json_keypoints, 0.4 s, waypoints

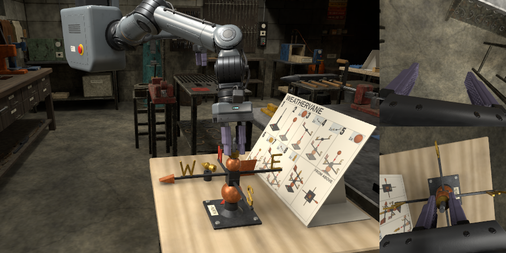R -65 -920 189, -15 -26 -95, -88 48 1, 26. L 662 -28 295, 3 -7 -100, -42 -91 5, 94. Base. Camera -629 -1384 480, 63 71 -30, 75 -66 1
{"right": {"points": [-47.7, -889.3, 303.9, -45.2, -931.4, 189.2, -85.8, -909.1, 189.5]}, "left": {"points": [658.8, -19.9, 414.6, 638.0, -79.8, 297.9, 685.9, 23.5, 292.0]}, "base": [0.0, 0.0, 0.000]}

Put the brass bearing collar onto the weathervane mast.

{"right": {"points": [-48.3, -889.8, 299.2, -36.0, -936.5, 184.2, -95.0, -904.0, 184.5]}, "left": {"points": [658.9, -20.2, 414.7, 638.2, -80.0, 298.0, 686.0, 23.3, 292.1]}, "base": [-0.1, -0.1, 0.000]}
